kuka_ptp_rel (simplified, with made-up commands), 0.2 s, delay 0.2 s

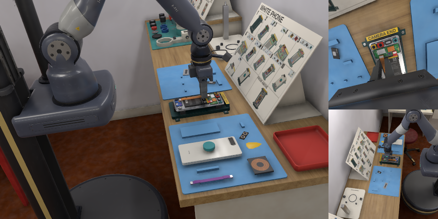R joints -2 49 96 0 35 2, 486 19 43, 1 0 -100, 1 -100 0, 11. Torso joints 505. Base. Camera 316 -914 593, 2 85 -53, 99 -10 -12

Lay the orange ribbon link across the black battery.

PTP_REL {A1 -0.01, A2 -0.19, A3 0.22, A4 -0.02, A5 0.01, A6 0.03}
GRIP(26.4)
